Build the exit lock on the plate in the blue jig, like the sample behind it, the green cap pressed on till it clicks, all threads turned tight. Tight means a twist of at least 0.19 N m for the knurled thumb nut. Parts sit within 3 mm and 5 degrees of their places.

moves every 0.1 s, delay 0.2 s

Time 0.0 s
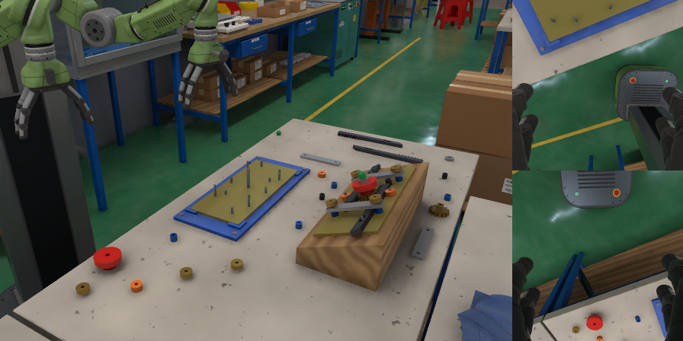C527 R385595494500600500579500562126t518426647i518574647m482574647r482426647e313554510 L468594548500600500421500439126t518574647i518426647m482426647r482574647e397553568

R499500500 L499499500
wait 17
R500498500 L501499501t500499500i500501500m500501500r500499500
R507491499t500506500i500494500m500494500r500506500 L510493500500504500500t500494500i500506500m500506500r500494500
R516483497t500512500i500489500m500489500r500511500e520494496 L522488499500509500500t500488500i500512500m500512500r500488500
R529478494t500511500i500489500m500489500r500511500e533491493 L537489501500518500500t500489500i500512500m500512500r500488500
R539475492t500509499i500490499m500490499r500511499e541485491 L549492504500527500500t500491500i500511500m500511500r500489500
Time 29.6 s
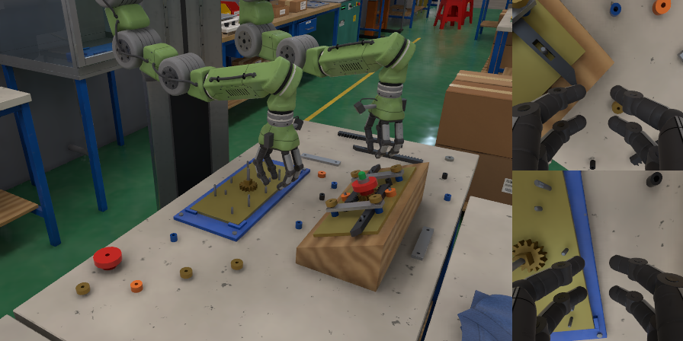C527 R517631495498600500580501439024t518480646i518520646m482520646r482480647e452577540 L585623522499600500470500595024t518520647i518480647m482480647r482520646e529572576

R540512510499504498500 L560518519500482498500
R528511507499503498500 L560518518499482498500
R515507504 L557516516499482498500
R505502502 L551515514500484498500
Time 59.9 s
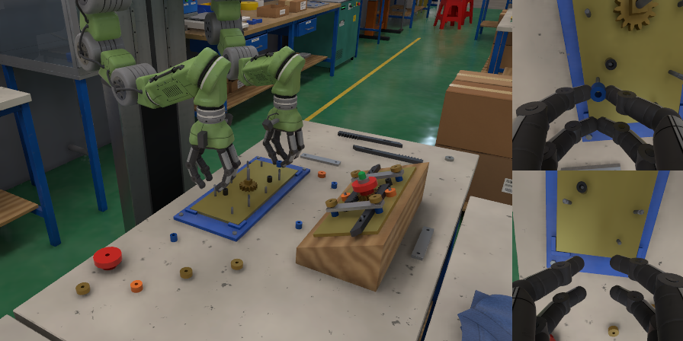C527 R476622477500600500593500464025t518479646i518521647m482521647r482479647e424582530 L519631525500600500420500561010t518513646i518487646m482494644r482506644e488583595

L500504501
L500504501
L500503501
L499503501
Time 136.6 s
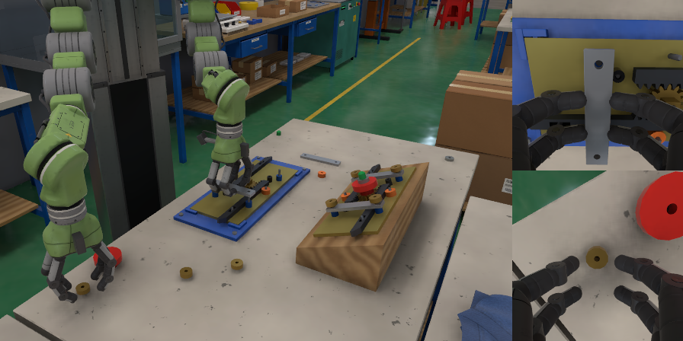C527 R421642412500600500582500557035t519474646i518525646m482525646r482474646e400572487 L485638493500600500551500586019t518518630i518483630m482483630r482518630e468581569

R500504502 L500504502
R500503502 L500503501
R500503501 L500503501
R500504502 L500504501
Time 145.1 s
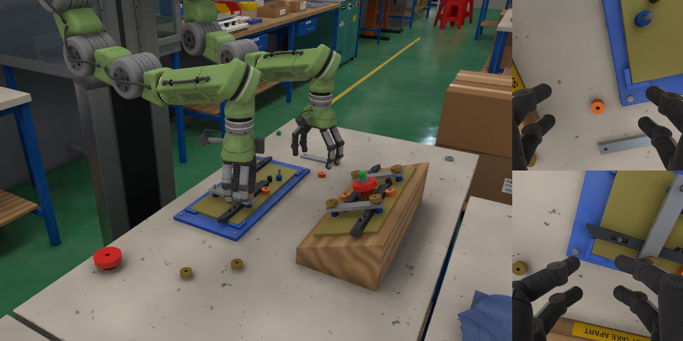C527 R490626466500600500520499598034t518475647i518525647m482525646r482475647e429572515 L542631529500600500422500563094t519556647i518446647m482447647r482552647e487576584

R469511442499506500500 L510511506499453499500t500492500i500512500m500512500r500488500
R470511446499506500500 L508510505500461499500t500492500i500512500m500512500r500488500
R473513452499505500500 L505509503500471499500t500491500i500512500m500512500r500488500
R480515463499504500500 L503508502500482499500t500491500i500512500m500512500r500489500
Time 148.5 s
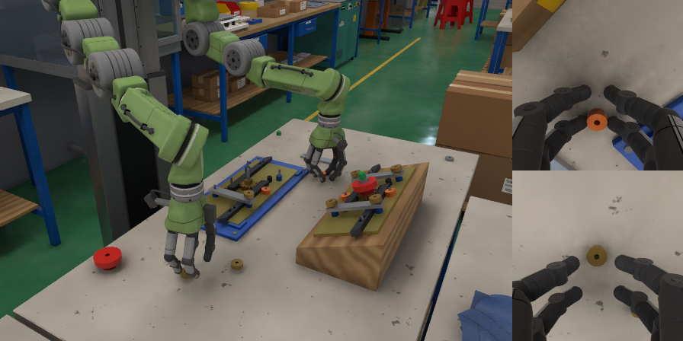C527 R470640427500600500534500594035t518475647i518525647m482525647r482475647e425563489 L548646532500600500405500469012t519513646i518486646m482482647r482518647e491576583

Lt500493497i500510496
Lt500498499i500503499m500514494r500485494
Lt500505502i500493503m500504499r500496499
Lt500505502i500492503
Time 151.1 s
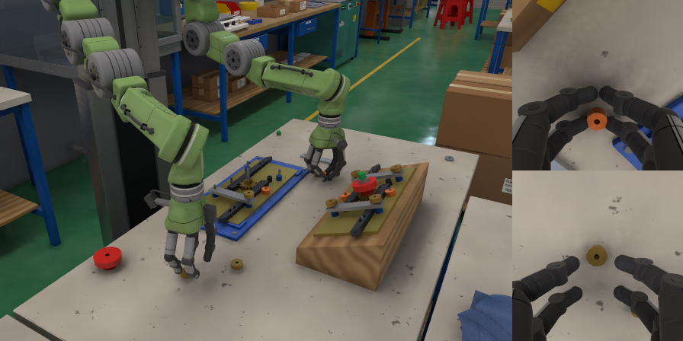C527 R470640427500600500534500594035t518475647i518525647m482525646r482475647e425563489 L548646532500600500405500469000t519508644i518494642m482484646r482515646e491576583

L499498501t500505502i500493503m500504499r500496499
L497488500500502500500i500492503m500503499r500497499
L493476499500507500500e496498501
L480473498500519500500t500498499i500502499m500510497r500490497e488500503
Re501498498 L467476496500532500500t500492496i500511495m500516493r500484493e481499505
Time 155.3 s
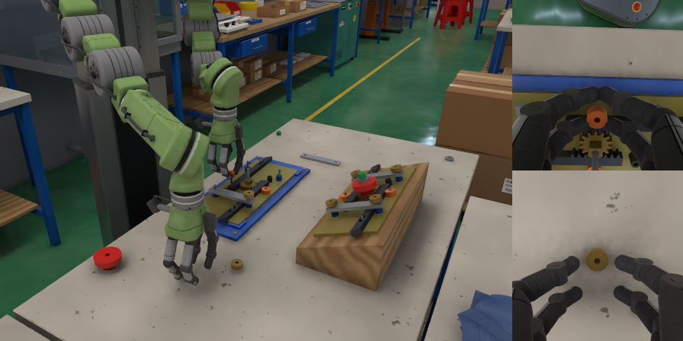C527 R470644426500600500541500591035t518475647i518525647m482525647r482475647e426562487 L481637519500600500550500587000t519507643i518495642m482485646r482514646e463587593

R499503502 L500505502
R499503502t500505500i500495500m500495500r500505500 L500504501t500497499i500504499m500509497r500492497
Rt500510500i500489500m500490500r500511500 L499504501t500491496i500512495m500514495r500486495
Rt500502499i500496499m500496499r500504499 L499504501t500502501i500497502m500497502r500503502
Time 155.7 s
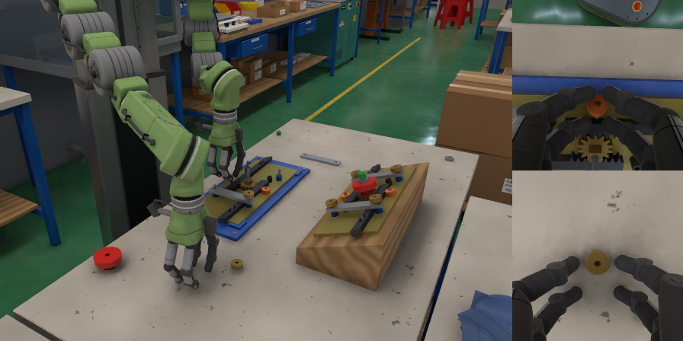C527 R470646426500600500541500591035t518475647i518525647m482525647r482475647e427561487 L481639519500600500550500587007t519512645i518489645m482487645r482513645e462588594

R499499502t500506498i500490497m500490497r500510497 L500504501t500504502i500495503m500495503r500505503
Rt500510496i500485494m500485494r500515494 L500504502t500505502
Rt500513496i500482494m500483494r500517494 L500502501t500506501i500494501m500494501r500506501
Lt500510501i500490501m500491501r500510501
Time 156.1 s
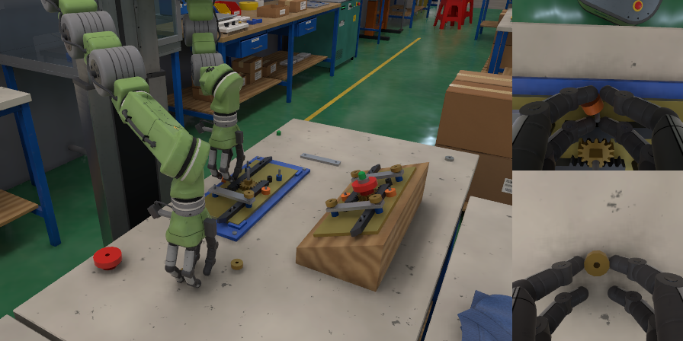C527 R470646426500600500541500591022t518480646i518519646m482518646r482482646e427561486 L481641519500600500550500587005t519511645i518490645m482489645r482511645e462588594

Rt500512496i500483494 Lt500510501i500488501m500489501r500511501
Li500491500m500490500
Lm500492500r500505500
Lr500503500
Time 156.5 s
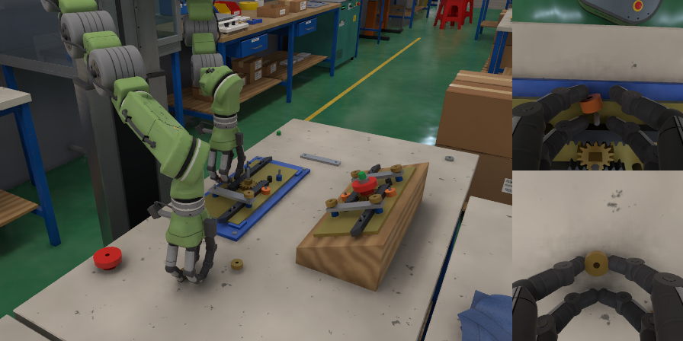C527 R470646426500600500541500591018t518482646i518517646m482506642r482494642e427561486 L481642519500600500550500587023t519520647i518481647m482481646r482519647e462589594

Lm500499500
Lm500501500r500502500
Lm500502500
R499498503
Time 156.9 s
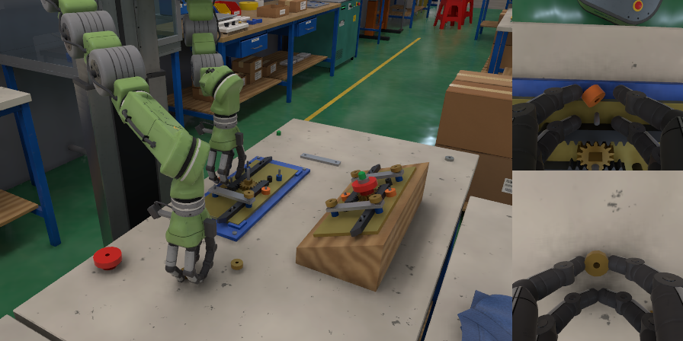C527 R470646426500600500541500591018t518482646i518517646m482506642r482494642e427561486 L481642519500600500550500587031t519523647i518476646m482475646r482524647e462589594

hold
hold
Lr500499500
R499498503 L500498501
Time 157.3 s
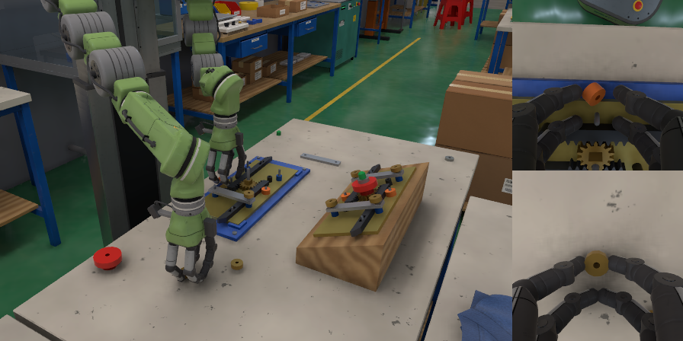C527 R470646426500600500541500591018t518482646i518517646m482506642r482494642e427562487 L481642519500600500550500587031t519523647i518476646m482476646r482525647e462589594

R500490509500498500500 L501488502
R501481520500497500500 L503476503500499500500
R503480537500495500500 L514468507500495500500
R505483552500492500500 L527465513500491500500t500502500i500499500m500499500r500501500
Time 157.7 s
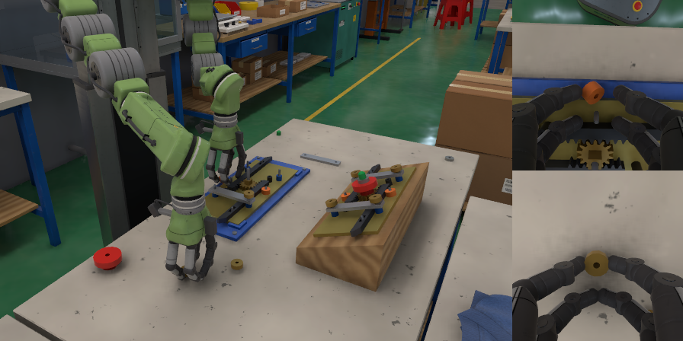C527 R470645427500600501540500592018t518482646i518517646m482506642r482494642e426564488 L481640519500600500550500587031t519523647i518476646m482476646r482524646e462588594

R507486561500490501500 L541472519500487500500
R508487564500490501500 L550483522500484500500
R508488565501489501500 L554492523501483500500i500499500m500499500
R508489564502489501500 L554496523501483500500e516500497
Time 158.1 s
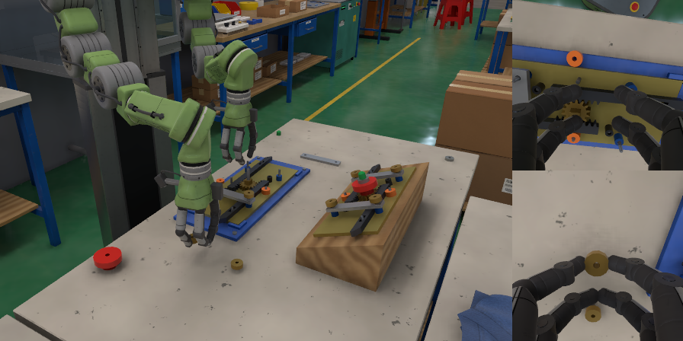C527 R472637447500600499530501595018t518482646i518517646m482506642r482494642e421575505 L492626524500600499538500592033t519524647i518476646m482476646r482524646e465582595

R508489564502489501500 L550498521500484499500
R508489564501489500500 L543499519500486499500
R507491560501490500500 L532501516500489499500
R505494552501492501500 L522503511500492499500
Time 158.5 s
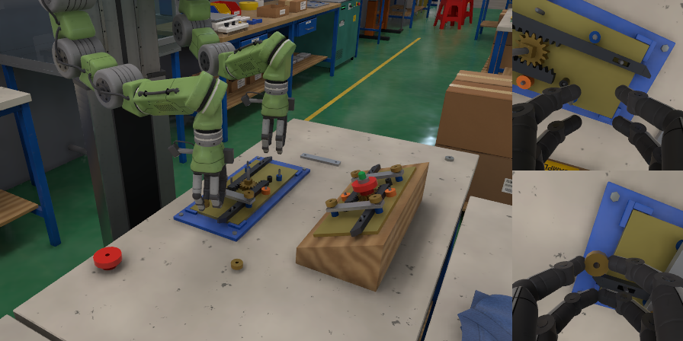C527 R476632474500600499515501599018t518482646i518517646m482506642r482494642e415580523 L515624533499600500514500599034t519525647i518475646m482475646r482525647e471580594

R504500539501494501500 L511502505
R503505526501496500500 L504500502
R501505514501497500500
hold
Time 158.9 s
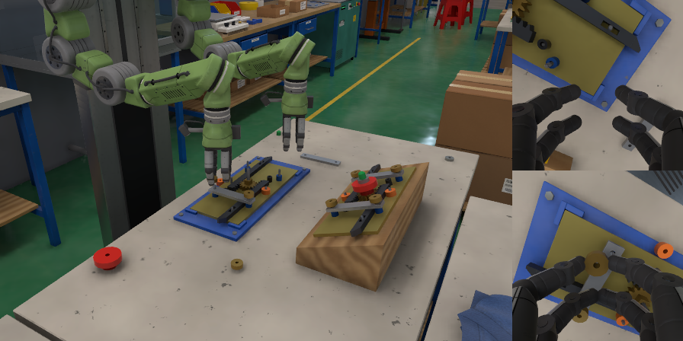C527 R478630496500600499502501600018t518482646i518517646m482506642r482494642e411582533 L526625538499600500502500600034t519525647i518475646m482475646r482525647e475580594

R499500501501500500500
hold
hold
hold
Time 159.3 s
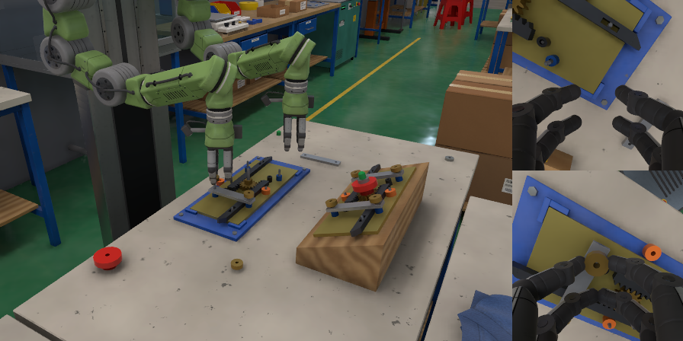C527 R479631500500600500500500600018t518482646i518517646m482506642r482494642e411583534 L526625538500600500502500600034t519525647i518475646m482475646r482525647e475580594

L498500500
R499500499
hold
L499499500
hold
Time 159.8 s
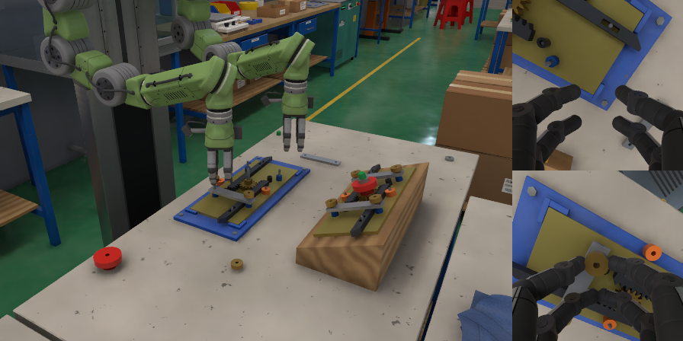C527 R479631500500600500500500600018t518482646i518517646m482506642r482494642e411583534 L526625538500600500502500600034t519525647i518475646m482475646r482525647e475580594

hold
R499500501
R499502501
R499503501
R499503501
R499503501
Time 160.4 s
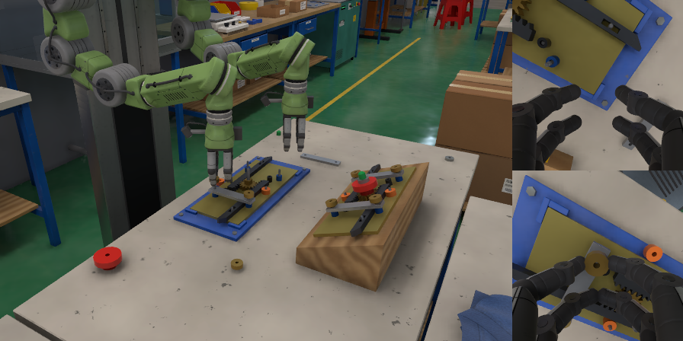C527 R479632500500600500500500600018t518482646i518517646m482506642r482494642e411583534 L526625538500600500502500600034t519525647i518475646m482475646r482525647e475580594

R499503501
R499504501
R499505500
R499504500t500507498i500491497m500497499r500503499
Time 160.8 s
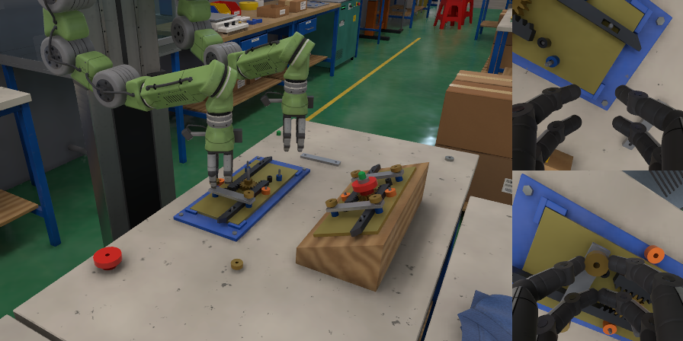C527 R479634500500600500500500600018t518482646i518517646m482506642r482494642e411584534 L526625538500600500502500600034t519525647i518475646m482475646r482525647e475580594

Rt500501500i500499500m500499500r500501500
R499501501t500499500i500501500m500501500r500499500
Rt500498500i500501500m500502500r500498500
Rt500498500i500502500m500502500r500498500
Rt500498500i500502500m500503500r500497500
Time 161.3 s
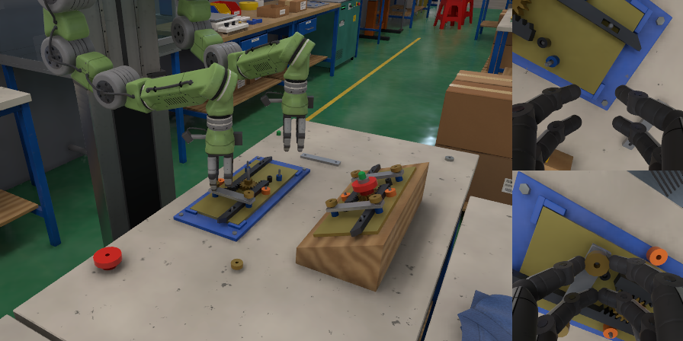C527 R479635500500600500500500600021t518481646i518518646m482507642r482493643e411585534 L526625538500600500502500600034t519525647i518475646m482475646r482525647e475580594

Rt500495500i500505500m500510502r500490502
R499499500m500512503r500488503
Rt500498500m500512503r500488503
Ri500502500m500508502r500492502 Lt500501501i500499501m500499501r500502501
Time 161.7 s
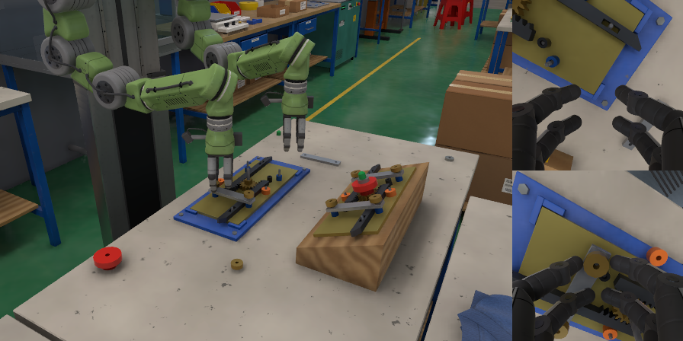C527 R479636500500600500500500600029t518477646i518522646m482513643r482487643e411585534 L526625538500600500502500600034t519525647i518475646m482475646r482525647e475580594

Rr500495501 Lt500511503i500489503m500489503r500511503
Rm500503501r500497501 Lt500526504i500472504m500472504r500528504
Lt500540501i500459501m500459501r500540501
Lt500537497i500462497m500462497r500539497
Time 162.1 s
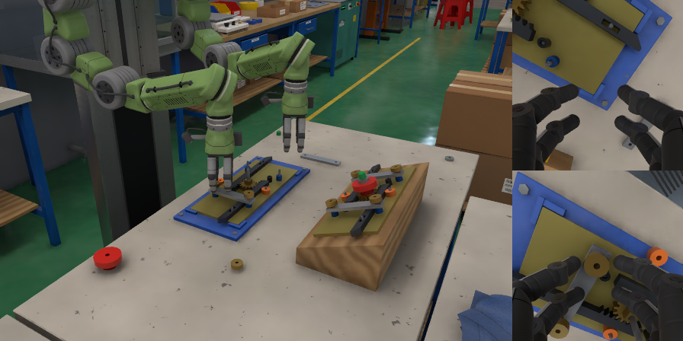C527 R479636500500600500500500600032t518476646i518524646m482523646r482477646e411585534 L526625538500600500502500600046t519531649i518469649m482470649r482530649e475580594

hold
Lt500511497i500489497m500489497
hold
hold
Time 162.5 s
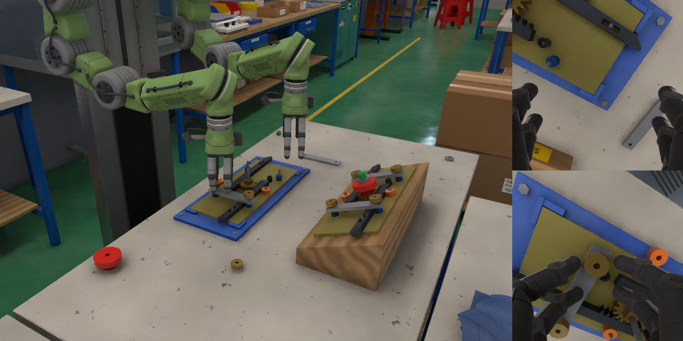C527 R479636500500600500500500600032t518476646i518524646m482524646r482476647e411585534 L526625538500600500502500600126t519572648i518429647m482429648r482572648e475580594

R498486499 L506504508500504500500t500498500i500501500m500501500r500499500
R494474495500501500500 L514509516500509500500t500492500i500507500m500507500r500493500
R483475481500505500500e495486494 L521513523500513500500t500488500i500512500m500512500r500488500
R470485466500508500500t500497500i500503500m500503500r500497500e490489491 L526516528500517499500t500489499i500511499m500511499r500489499
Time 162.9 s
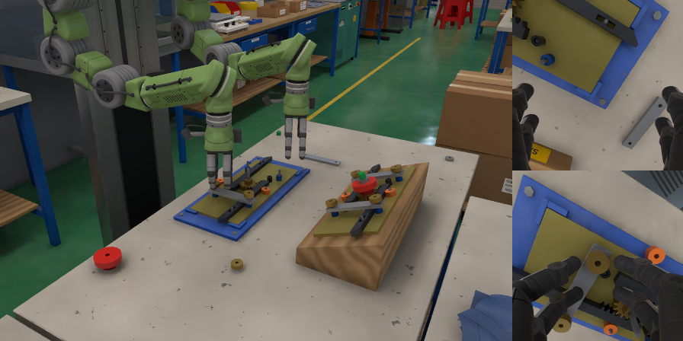C527 R478632499500600500500500600032t518476646i518524646m482524646r482476647e411584534 L528627540500600500507500600126t519573647i518427647m482427647r482573647e475581594

R461495456500510501500t500491500i500509500m500509500r500491500 L529519532500519499500t500492499i500510499m500510499r500490499
R458503452500511501500t500489500i500511500m500511500r500489500 L530519533500519499500t500494500i500511500m500511500r500490500
R457505451500511500500 L527519529500517499500t500495500i500512500m500512500r500488500
R457506451500511500500 L522520524501514499500t500495500i500512500m500512500r500488500
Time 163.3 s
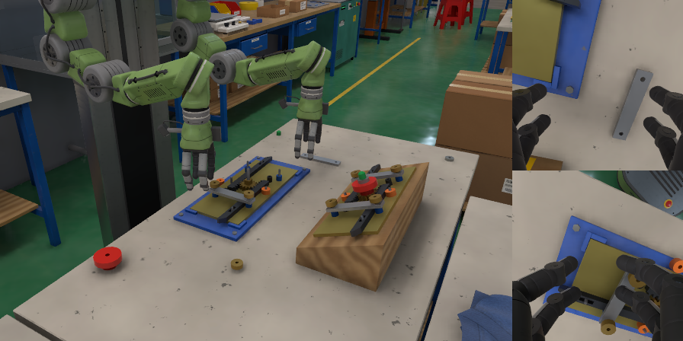C527 R465627484500600500513500599042t518470647i518529647m482529646r482471647e406580531 L540634553499600500532501595103t519560647i518441647m482441647r482559647e478587597

R457506451499511501500 L514518517501510499500t500493500i500512497m500512497r500489498
R457506450499511501500 L507515510500506499500t500492500i500512491m500512491r500488492
R456507451499511501500 L503508504t500491500i500513486m500513486r500488487
R457507452499511501500 Lt500491497i500512487m500511487r500488486
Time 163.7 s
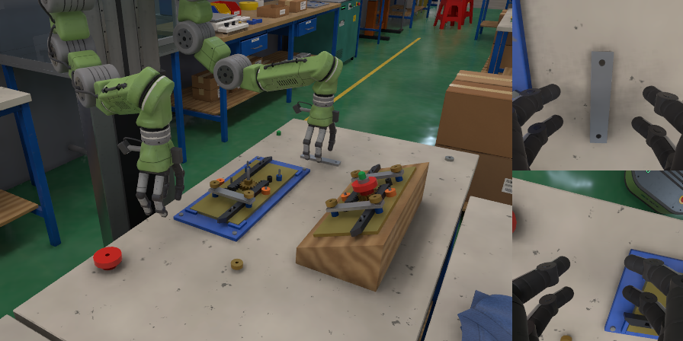C527 R447629462500600501529499596054t518465646i518535646m482535646r482465647e402581524 L548643562499600500549500587080t519552647i518456645m482456645r482545646e482591599

R461507456499510500500 Lt500491494i500511492m500510492r500489491
R467507462499509500500 Lt500491490i500503497m500503497r500491496
R477510474499506501500 Lt500489487i500503499m500503499r500497499
R486513485499504501500 Lt500489490i500503500m500504500r500497500
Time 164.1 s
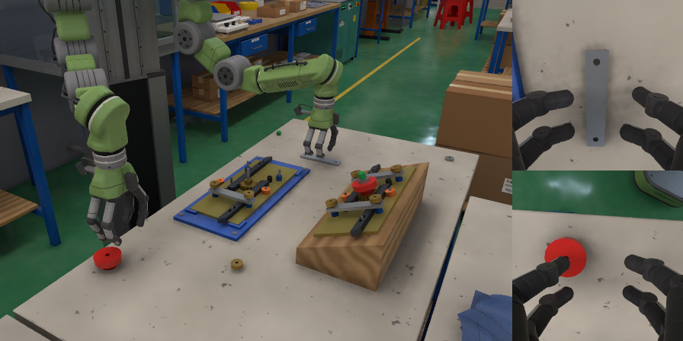C527 R429633442500600501544499590055t518465646i518535646m482535646r482465647e399580513 L549644562500600500550500587053t519540643i518471631m482471631r482529631e482592599

R494509494 Lt500491494
Lt500496500i500501499m500501499r500498499
Lt500503503i500505498m500505498r500494498
R500499501499500500500 Lt500505501i500501500m500501500r500499500
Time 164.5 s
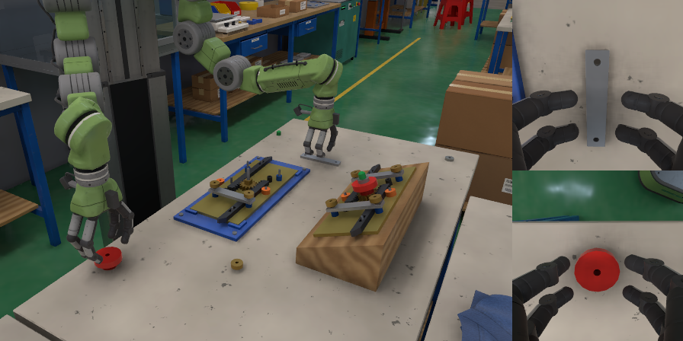C527 R424637436500600501548499588055t518465646i518535646m482535646r482465647e398581508 L549644562500600500550500587038t519528631i518474631m482474631r482526631e482592599

Lt500498498
Lt500497497i500498500m500498500r500501500
Lt500493497i500504498m500504498r500496498
L499500500t500501499i500499500m500499500r500501500
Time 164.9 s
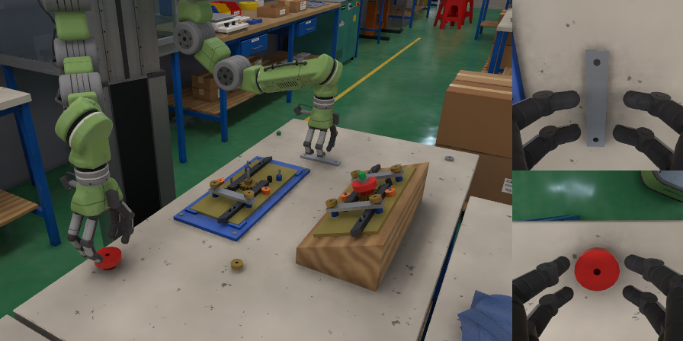C527 R425637436500600500548500588055t518465646i518535646m482535646r482465647e398581508 L549644562500600500550500587038t519529632i518476630m482476630r482524631e482592599

L500505499500499500500t500499500i500500501m500500501
L501511498t500499500i500498501m500498501
L501513499500499500500
L500511500t500497500i500502500m500502500r500498500
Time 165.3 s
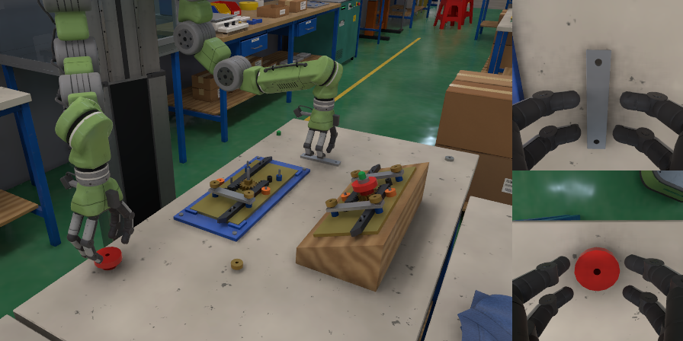C527 R425637436500600500548500588055t518465646i518535646m482535646r482465647e398581508 L549646562500600500549500587035t519527630i518476630m482476630r482524630e482592599

L500508500i500501500m500501500r500499500
L499505501t500497500i500505499m500505499r500496499
Lt500496500i500504500m500504500r500496500
L499500501t500496500i500505500m500505500r500495500
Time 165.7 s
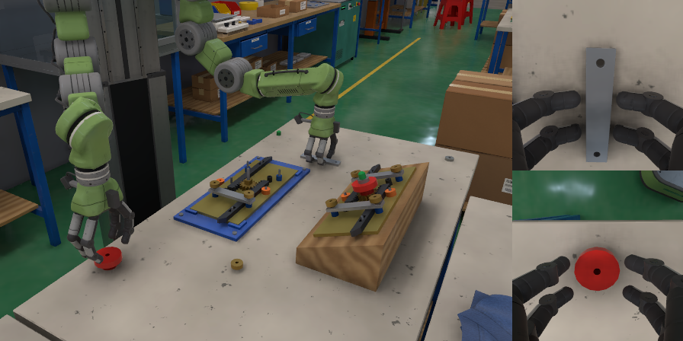C527 R425637436500600500548500588055t518465646i518535646m482535646r482465647e398581508 L549650561500600500549500587031t519524630i518477630m482477630r482523630e482594599

Li500504501m500504501r500496501
Lt500497500i500504500m500504500r500496500
Lt500497500i500500501m500499500r500501500
Lt500499499i500504498m500504498r500496498
Lt500497498i500508496m500508496r500492496
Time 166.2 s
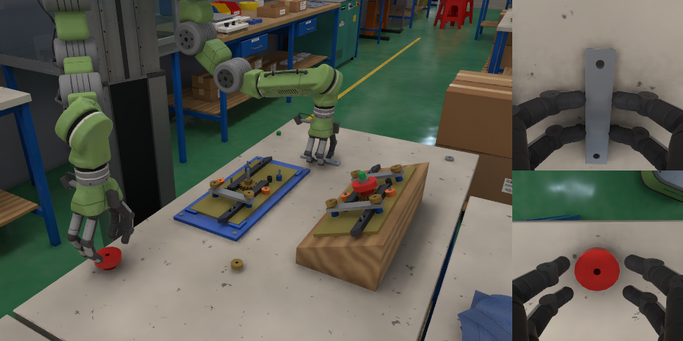C527 R425637436500600500548500588055t518465646i518535646m482535646r482465647e398581508 L549651561500600500549500587022t519519631i518482631m482482631r482519631e482594599

L499499500t500495496i500512494m500513494r500487494
L494491496m500511495r500489495
L487482490i500509495
L475479480r500489495
L465482472
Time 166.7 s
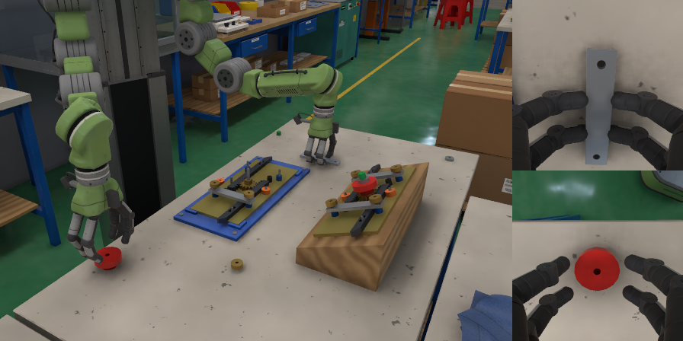C527 R425637436500600500548500588055t518465646i518535646m482535646r482465647e398581508 L548649561500600500549500587019t519519630i518484630m482483630r482518630e481594599

L458484466500501500500i500509496
L455484463
L454485463e489494492
L454486465e491496491
